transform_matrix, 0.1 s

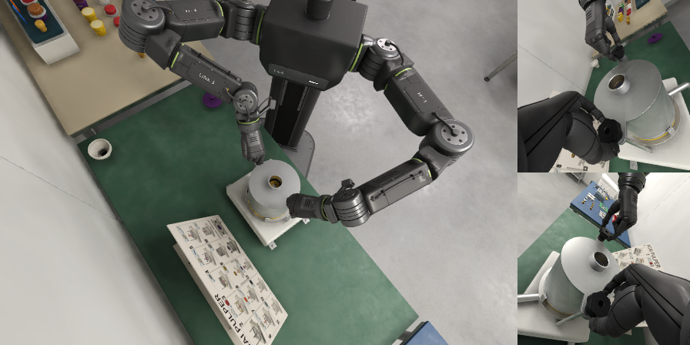R 407 -49 1025, -1 -1 -100, 83 55 -1, 19, tips 10 17 104, 13 60 105, 6 36 54, -8 33 49, -18 34 44. L 525 114 1028, 0 1 -100, 2 100 1, 18, tips 13 -18 104, 13 -62 106, 6 -36 54, -8 -34 50, -18 -34 44. Base. Camera 775 12 1844, -36 -4 -93, -30 95 7
right matrix: -0.555 0.832 -0.013 0.407 0.832 0.555 -0.007 -0.049 0.002 -0.014 -1.000 1.025; gripper: 0.019; thumb: 0.010 0.017 0.104; index: 0.013 0.060 0.105; middle: 0.006 0.036 0.054; ring: -0.008 0.033 0.049; little: -0.018 0.034 0.044
left matrix: -1.000 0.021 0.002 0.525 0.021 1.000 0.007 0.114 -0.002 0.007 -1.000 1.028; gripper: 0.018; thumb: 0.013 -0.018 0.104; index: 0.013 -0.062 0.106; middle: 0.006 -0.036 0.054; ring: -0.008 -0.034 0.050; little: -0.018 -0.034 0.044
base: 0.000 0.000 0.000

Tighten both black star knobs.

right matrix: -0.402 0.916 0.002 0.408 0.916 0.402 -0.002 -0.047 -0.002 0.001 -1.000 1.026; gripper: 0.005; thumb: 0.016 0.036 0.100; index: 0.015 0.043 0.100; middle: 0.006 0.037 0.053; ring: -0.008 0.034 0.048; little: -0.018 0.034 0.043
left matrix: -0.981 0.194 -0.005 0.523 0.194 0.981 -0.007 0.115 0.004 -0.008 -1.000 1.029; gripper: 0.003; thumb: 0.013 -0.032 0.101; index: 0.015 -0.043 0.101; middle: 0.006 -0.037 0.053; ring: -0.008 -0.035 0.048
